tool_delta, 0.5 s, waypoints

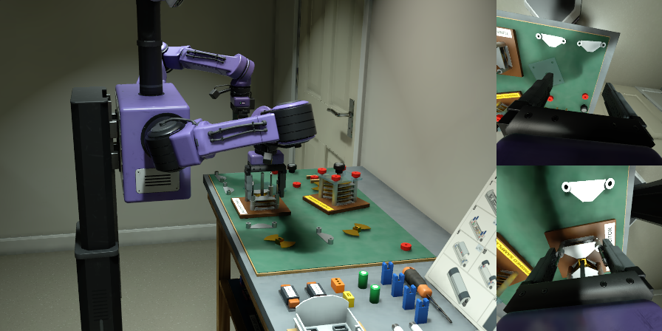R 57 601 1636, 0 100 0, -98 0 -21, 85. L -21 497 1930, 0 100 0, -18 0 98, 94. Base. Camera 673, 0 30 95, 100 -2 0

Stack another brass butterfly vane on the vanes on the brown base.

R500500500500500500509 L500500500 B500500500
